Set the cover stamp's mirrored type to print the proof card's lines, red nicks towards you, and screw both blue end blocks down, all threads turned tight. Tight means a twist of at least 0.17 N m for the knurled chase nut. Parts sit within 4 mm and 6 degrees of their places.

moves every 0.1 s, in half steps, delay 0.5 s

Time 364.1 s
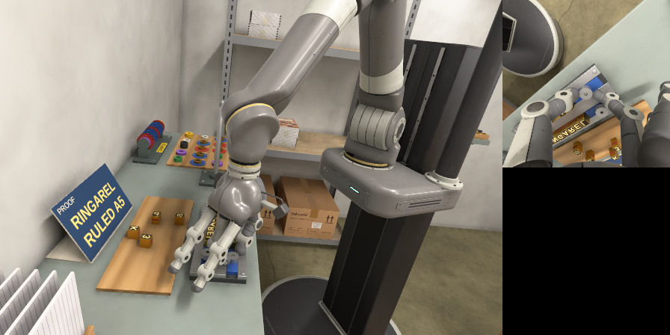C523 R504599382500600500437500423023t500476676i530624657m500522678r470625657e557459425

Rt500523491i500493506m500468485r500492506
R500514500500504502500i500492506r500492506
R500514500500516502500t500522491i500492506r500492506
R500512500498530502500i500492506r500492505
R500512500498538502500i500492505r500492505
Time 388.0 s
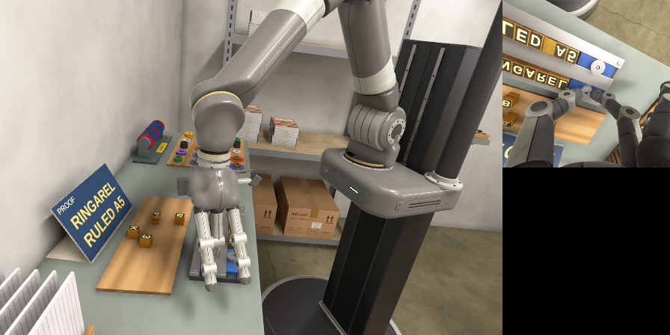C523 R491597382502600493529493405012t500481676i530624657m500517678r470625657e547462431

R500508498500604500500
R500508498500602500500
R500508498502604500500
R498508498502606500500
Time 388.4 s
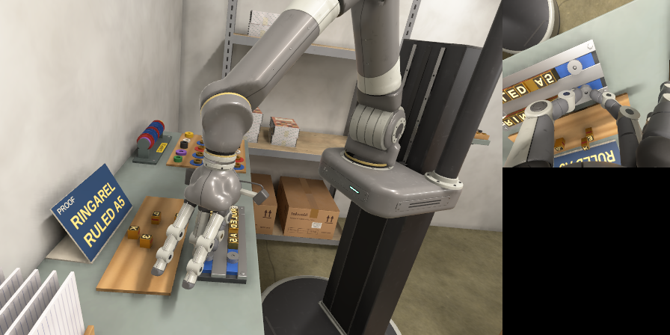C523 R491597382497600493454493412013t500481676i530624657m500517678r470625657e553460425

R498508500500608500500
R498508500500610502500e531524446
R498508500502614502500
R498508500502616500500t500501500
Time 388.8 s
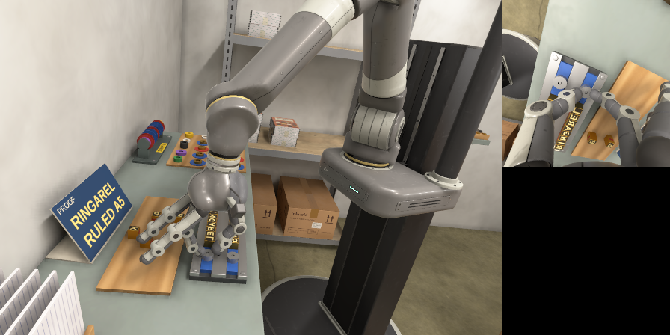C523 R491597382493600498405493470012t500481676i530624657m500517678r470625657e559461418

R498508500500618500500
R498508502500618500500
R498508502500618500500
R498508502502618500500
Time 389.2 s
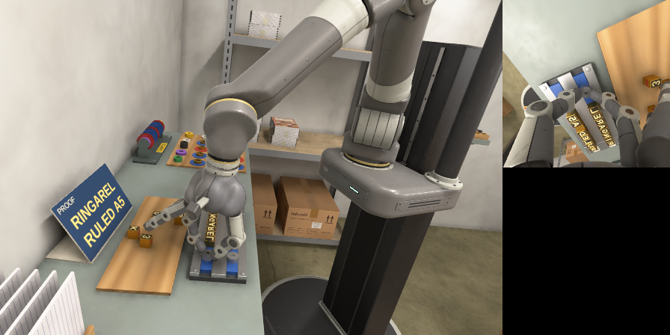C523 R491597381494600504413493549013t500481676i530624657m500517678r470625657e565465408

R500508502502618500500
R500506502500618500500
R500504502500596500500t500499500m500503500
R500498500500510500500t500498500m500504500
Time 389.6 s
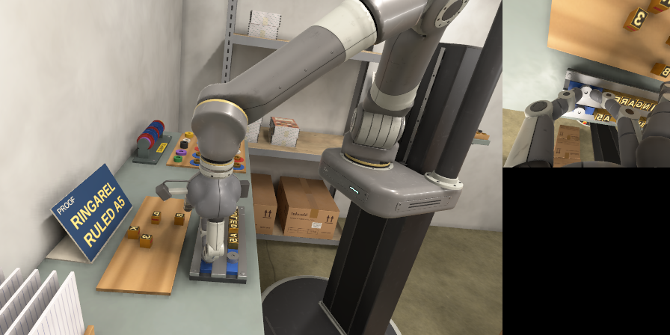C523 R491597381500600507484493598013t500481676i530624657m500517678r470625657e570472397

R502494500500424500500
R502494502500390500500e495462536
R500496500500384502500t500499500m500499500
R500498498500386502500m500499500
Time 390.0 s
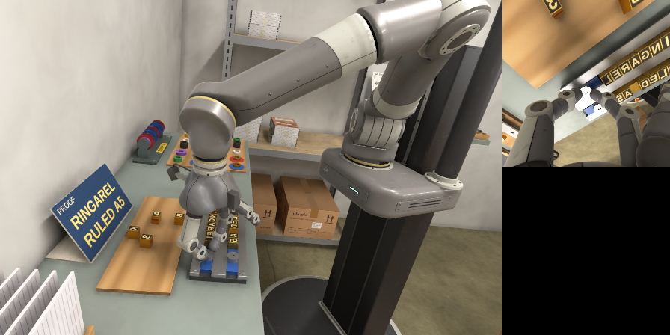C523 R491597381505600505565493576013t500481676i530624657m500517678r470625657e573480388

R500498500500386500500
R500498500500384500500
R502500500500386500500
R502500502500390500500t500501500
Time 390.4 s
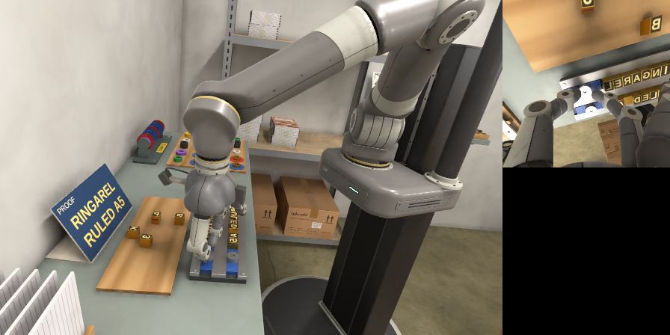C523 R491597382502600507517493598018t500479676i530624657m500520678r470625657e573477391

R500498502500390500500
R500498502500392500500
R500500502500396500500
R500500502500398498500
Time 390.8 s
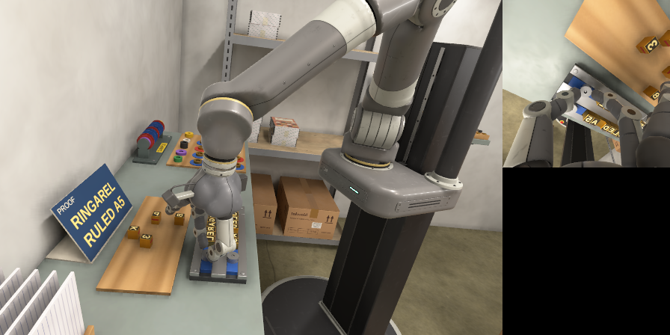C523 R491596381495600506433492574018t500478676i530624657m500519678r470625657e569468401

R500500500498400498500
R500500500498402500500t500502499m500497499e477494533
R500500502500402500500t500505499i500496504m500493498r500495504
R500500502500400500500t500501500i500500501m500498500r500499500
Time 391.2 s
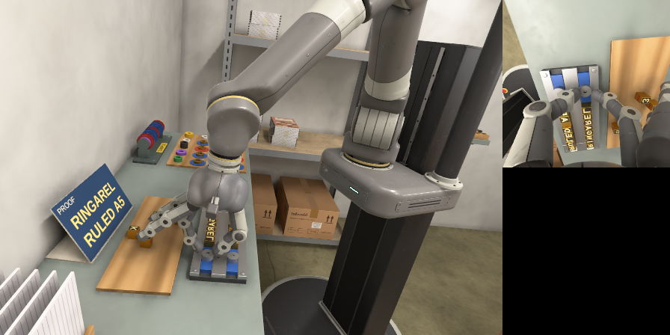C523 R491596382492600500400492498017t500479676i530624657m500519678r470625657e564463412

R498500502500400500500t500503499i500497503m500496499r500497502
R498500502500400500500t500500501i500502498m500502501r500503497
R500500500500400498500i500502498r500503498
R500500500500402498500m500502501
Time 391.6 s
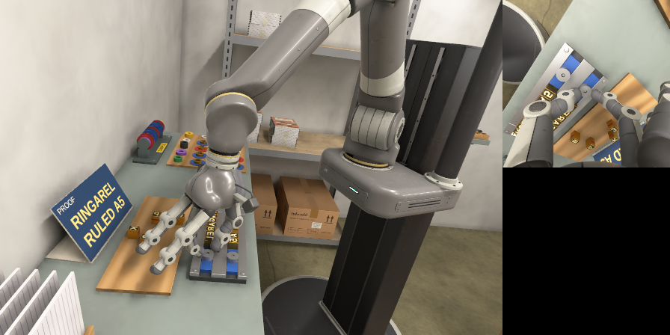C523 R491596381494600495430492429015t500480676i530624657m500518678r470624657e558460421

R498500500500400500500
R498500500500398500500i500503497
R500500500500396500500e476510512
R498500500500392500500
